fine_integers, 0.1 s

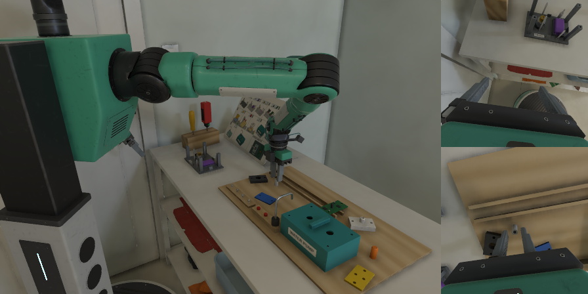R 373 -571 48, -1 0 -100, -78 -63 1, 28. L 450 35 96, 33 -41 -85, -78 -62 0, 110. Base. Camera -644 -571 610, 90 19 -40, 20 -98 -3
37342,-57105,4842,28337,-13514,-120,2823,44968,3509,9606,25386,-12220,7225,11000,0,0,0

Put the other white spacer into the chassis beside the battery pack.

37377,-57115,3604,28338,-13515,-100,2823,44992,3490,9601,25384,-12217,7226,11000,1,-1,-2
